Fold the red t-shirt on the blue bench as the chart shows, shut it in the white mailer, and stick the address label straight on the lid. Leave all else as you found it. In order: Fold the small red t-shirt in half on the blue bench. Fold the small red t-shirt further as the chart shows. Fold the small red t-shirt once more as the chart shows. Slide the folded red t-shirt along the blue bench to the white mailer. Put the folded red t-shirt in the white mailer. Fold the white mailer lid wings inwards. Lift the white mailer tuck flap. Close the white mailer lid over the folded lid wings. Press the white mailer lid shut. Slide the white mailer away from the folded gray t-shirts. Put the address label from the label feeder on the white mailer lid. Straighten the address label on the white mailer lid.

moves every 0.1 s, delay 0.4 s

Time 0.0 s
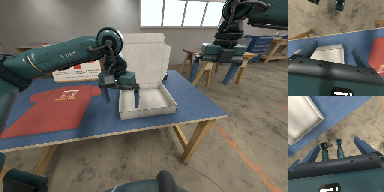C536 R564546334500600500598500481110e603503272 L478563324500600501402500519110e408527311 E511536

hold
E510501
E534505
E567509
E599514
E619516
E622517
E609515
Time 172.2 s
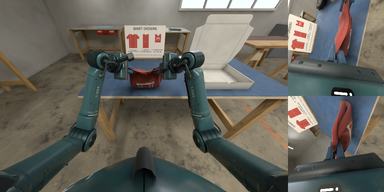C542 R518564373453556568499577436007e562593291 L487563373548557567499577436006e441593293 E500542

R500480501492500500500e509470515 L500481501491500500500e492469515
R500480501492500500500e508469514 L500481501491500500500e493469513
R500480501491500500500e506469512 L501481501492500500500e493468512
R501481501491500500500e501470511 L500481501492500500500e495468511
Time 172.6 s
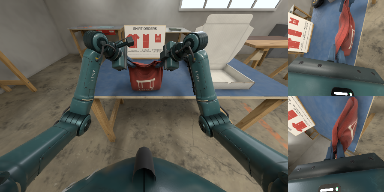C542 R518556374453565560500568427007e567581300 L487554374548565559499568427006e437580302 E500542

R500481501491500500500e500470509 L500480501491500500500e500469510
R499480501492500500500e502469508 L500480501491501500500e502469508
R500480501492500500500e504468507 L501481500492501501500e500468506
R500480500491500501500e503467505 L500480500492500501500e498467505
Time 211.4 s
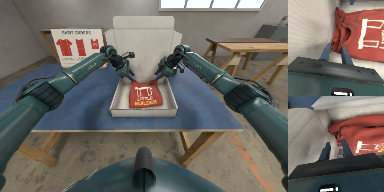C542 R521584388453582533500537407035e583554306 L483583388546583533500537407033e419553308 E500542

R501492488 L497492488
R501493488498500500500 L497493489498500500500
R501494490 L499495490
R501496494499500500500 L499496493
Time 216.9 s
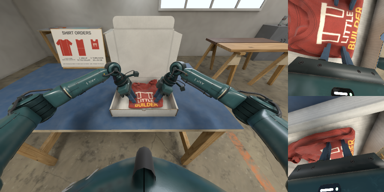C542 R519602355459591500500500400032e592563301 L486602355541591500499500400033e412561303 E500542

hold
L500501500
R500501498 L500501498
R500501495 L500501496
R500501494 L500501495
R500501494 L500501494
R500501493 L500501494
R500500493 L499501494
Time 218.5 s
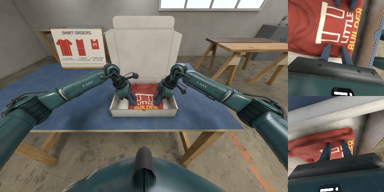C542 R518603349459591500500500400032e595564298 L486602350541591500500500400034e408562301 E500542

R499500494 L500500494
R500500494 L499501494
hold
R500501499 L500500499
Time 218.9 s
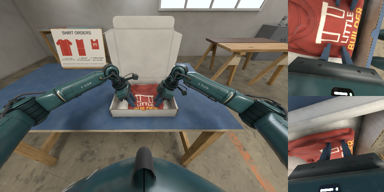C542 R518603346459591500500500400032e596564297 L486602347541591500499500400033e407562300 E500542

hold
hold
R500494500 L500495500
R500488500 L500489500
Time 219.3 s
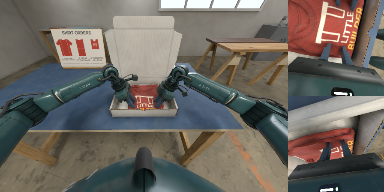C542 R518603344459591500500500400032e597565297 L485602346541591500499500400033e406563299 E500542

R500484500 L500484500
R500482500 L500482501
R500483504 L500483504
R500486509500500501503 L500485508
R500488516 L499488515499500499500
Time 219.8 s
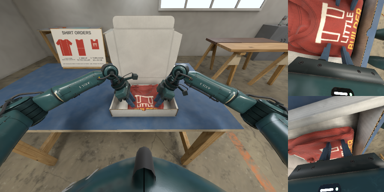C542 R518600344459591500500500400032e597564297 L485599345540591500499500400033e406562300 E500542

R500489523 L499490522499500499503
R499491529 L499492527500500499500
R500494531 L499493529
R500496530500500501500 L499495528
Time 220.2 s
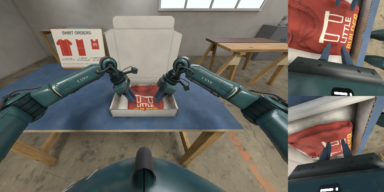C542 R518593346459591500500500400036e596561299 L485592347541591500499500400033e407558301 E500542

R500498528 L500498526
R499499525 L500501524
R499501521 L500502521500499500500
R499502517 L500502517
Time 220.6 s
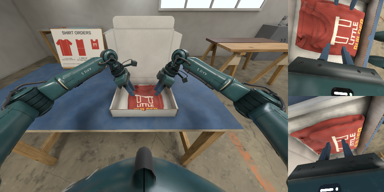C542 R518589357459591500500500400035e590557303 L485588358542591499499499400036e413555305 E500542

R499502512 L500501513
R499501507 L500501507501500500500
hold
R500500500
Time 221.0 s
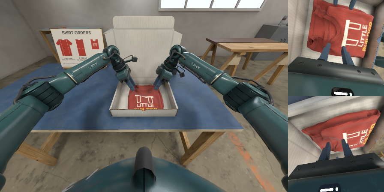C542 R518589368458591499500499400035e581554307 L485588368542591499500499400036e420553308 E500542

hold
L500501500
R500503500 L500503500
R500506501 L499506500
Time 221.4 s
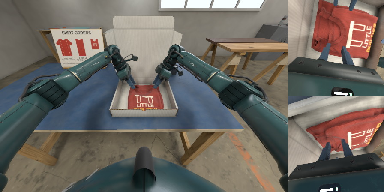C542 R518590372458591500500500400035e578553308 L485589372542591499500500400036e423552309 E500542

R500510502 L499510501
R499512501500500499500 L500512501
R499514501 L500514500
R499515501 L500515500500500501500
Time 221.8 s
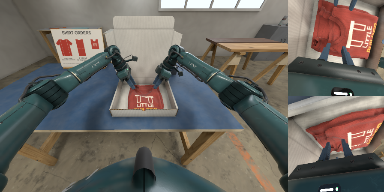C542 R518590372458591500500500400035e578553308 L485589372542591500500500400036e423552309 E500542

R499515501 L499515500
R499513502 L500513500
R500510501501501499500 L500510500
R500508501 L500507500
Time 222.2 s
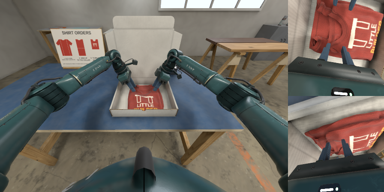C542 R518596372459591500500500400035e578555308 L485595372542591500500500400036e423555309 E500542

L500504500
hold
R500500500
hold
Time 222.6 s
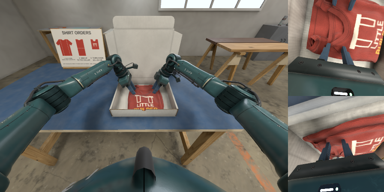C542 R517601373459591501500500400035e577557308 L484600372541591500500500400036e424557308 E500542

hold
R500502500 L500502500
R500503500 L500503500
R500504500 L500504500
R500503500 L500504500
R500503500 L500504500
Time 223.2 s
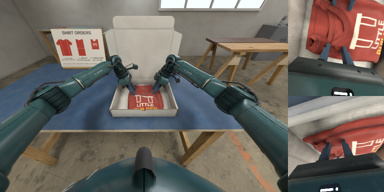C542 R517602373459591501499501400035e577558308 L484601372541591499500499400036e424557308 E500542

R500500500 L500500500
hold
hold
hold
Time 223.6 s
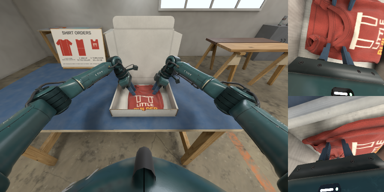C542 R517603373459591501499501400035e577558308 L484602372541591499500499400036e424558308 E500542

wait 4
R500501500
L500501500
R500502500
L500502500
hold
hold
hold
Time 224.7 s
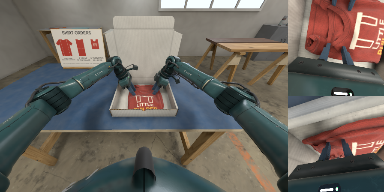C542 R517603373459591501499501400035e577558308 L484602372541591499500499400036e424558308 E500542

hold
R500501500500500500495 L500501501501500501494
hold
L500501500500500500500
R500502501
hold
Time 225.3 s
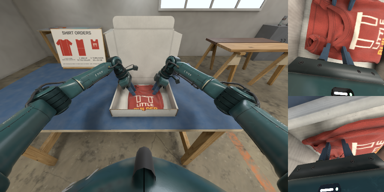C542 R517603373459591501499501400035e577558308 L484602372541591499500499400036e424558308 E500542

R500501500500500500497
R500501500500500500504 L500502501500499500493
R500501501500500500506
hold
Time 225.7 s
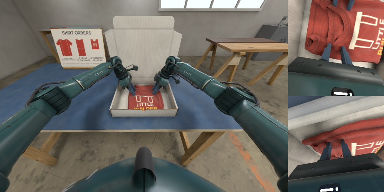C542 R517603373459591501499501400031e577559308 L484602372541591500500500400031e424558308 E500542

R500501501500500500490 L500501501
R500501500500499500493 L500501501500500500494
hold
R500502500500500500494 L500501500501500500493
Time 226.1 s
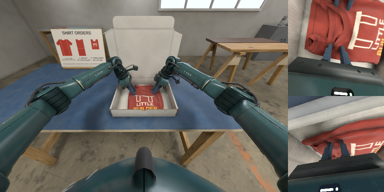C542 R517603373459591501499500400025e577559308 L484602372541591500501500400024e424558308 E500542

hold
R500501500
hold
R500501500500500500494 L500501501500500500495
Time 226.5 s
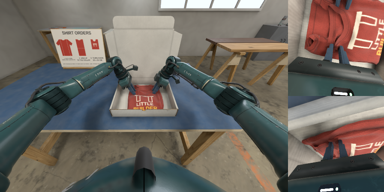C542 R517603373459591500500500400018e577559308 L484602372541591500501499400019e424558308 E500542

hold
R500502500500500500497 L500501501500500500497
hold
hold
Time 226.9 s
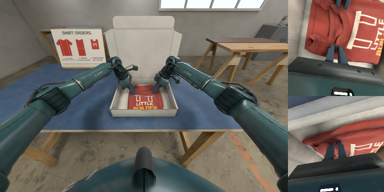C542 R517603373459591500500500400013e577559308 L484602372541591500501500400012e423558308 E500542

hold
R500501500499500499497 L500502500500500501497
hold
R500502500500500500500 L500501500
hold
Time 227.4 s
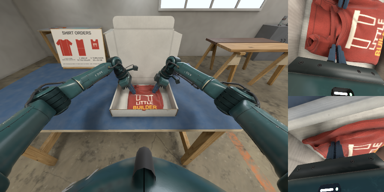C542 R517603373459591501500501400003e577559308 L484602372541591500501500400006e423558308 E500542

hold
R500500500 L500499501
R500497500 L500497501
R500494500 L500494501
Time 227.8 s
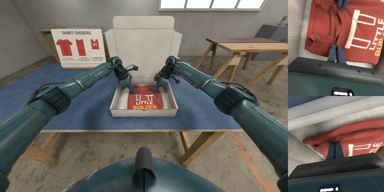C542 R517603373459591501499501400003e577558308 L484602372541591500501500400005e423558308 E500542

R500492500 L500491501
R500491501 L500490501
R500490501 L500490501
R499489502 L500489501
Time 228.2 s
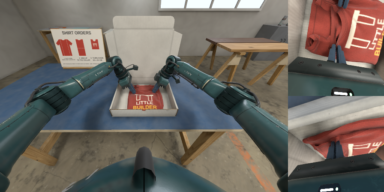C542 R517602373459591501500500400003e577558308 L484601372541591500501500400005e423558308 E500542

R499488502 L500489502
R500489502 L500490502
R500491502 L500491502
R500494501 L500493502
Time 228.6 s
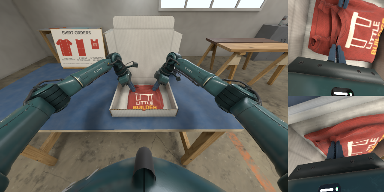C542 R517598373459591500500500400003e577556308 L484597372541591500501500400005e424556309 E500542

R500495501 L500495501
R500497501
L500499500
hold
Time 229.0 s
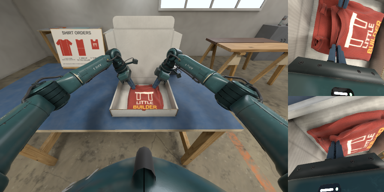C542 R517594374459591500500500400003e576554309 L484593373541591500501500400005e424553309 E500542

hold
R500497501 L500498502
R500495502501500500500 L500495503501500500500
R500493503502500500500 L500492504502500500500
R501492503503500499500 L500492505503500500500
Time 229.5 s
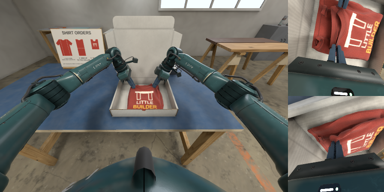C542 R517593374459591500500500400003e575553309 L484592373541591500501500400005e425553309 E500542

R501492504503499499500 L500492506503500500500
R501493505503499500500 L500493506503500500500
R501495505503500500500 L500495506504500500500
R501497504503500500500 L500497505504501500500
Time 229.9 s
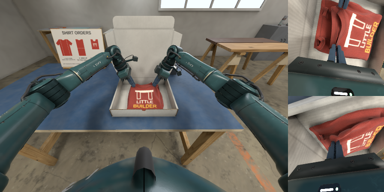C542 R517591375459591502500502400003e575552309 L484589375541591502500502400005e425552310 E500542

R500499504503500500500 L499499505503500500500
R500502504503500500500 L499502505502500500500
R500506503502500500500 L500506504502500500500
R500508503502500500500 L501509503502500500500
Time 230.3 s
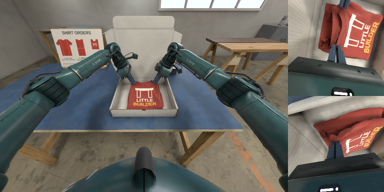C542 R518588377460591506500507400003e576551309 L485587377541591507500507400005e425550310 E500542

R500509504502500500500 L500510503502500500500
R500510503502500500500 L499510503503500500500
R500511502502500500500 L499510502
R500510502502500500500 L500510501
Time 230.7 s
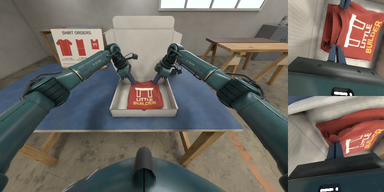C542 R518590379460591509500510401003e576551309 L484588379541591509500510401005e425550310 E500542

R500509502 L501509501501500500500
R500509501 L501509501
R500509500 L500508501
R500509501 L500508501
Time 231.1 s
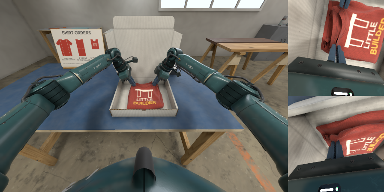C542 R518594380460591512500513401003e576553309 L484592380541591512500513401005e425553309 E500542

R500508501 L500508501
R500507500 L501508500
R500506500 L501506500
R501504500 L500504500
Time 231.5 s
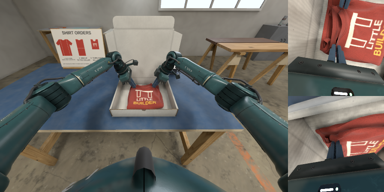C542 R518598380460591513500514401003e576555308 L484596380541590513500514401005e425554309 E500542

R500502500
R500501500
hold
hold
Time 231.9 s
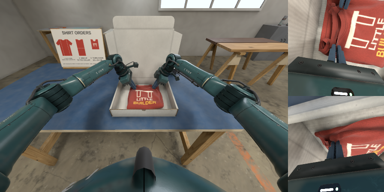C542 R518600380460591513500514401003e576557308 L485599380541590513500514401005e425556309 E500542

R500500500500500500510 L500500501500500500509
R500500501501500500508 L500500501501500500510
R500500502502500500500 L501500501502500500504
R501500503502500500508 L500500502502500500505
R501500504502500500500 L500500504502500500500
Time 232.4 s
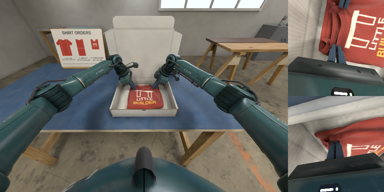C542 R518601380460591513500514401005e576557308 L485600380541590513500514401006e425556309 E500542

R500499505503500500513 L500500505502500500514
R499499507504500500500 L500499507503500500500
R500499509505500500507 L500499509505499500507
R500499512507500501500 L500498511507499500500
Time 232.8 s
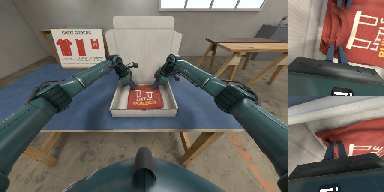C542 R518601381460590515500516401018e576557308 L485599381541590515500516401018e425556309 E500542

R500497513508500501500 L500497512508500500500
R501495509506501500500 L499495510507500500500
R501491505504501500500 L499492506505500500500
R502487503503500500500 L498487503503500500500
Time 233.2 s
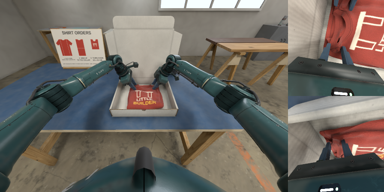C542 R518600385460589520501523403034e576557308 L485599385541589520500522402035e425556309 E500542

R503483502503500500500 L497484502503500500500
R504482501503500500500 L496483501
R504482501 L496483501502500500500
R504484500 L497484500
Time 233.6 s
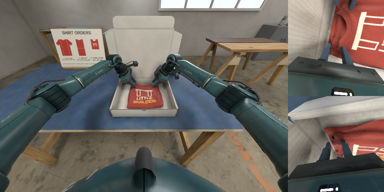C542 R518598388459587528500530405034e577557308 L484596388541587528500531405035e424556309 E500542

R503486498 L496486499
R503486497 L496487497499500500500
R504486496 L496486495
R504486494499500500500 L496486494499500500500
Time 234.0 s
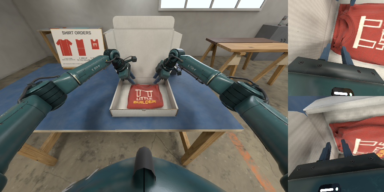C542 R520590389459586531500534406034e579554308 L483589389541586531500534406035e422553309 E500542

R504487493 L496487494
R504487492499500500500 L496487493
R504487492 L495487491499500500500
R505487490499500500500 L495487490
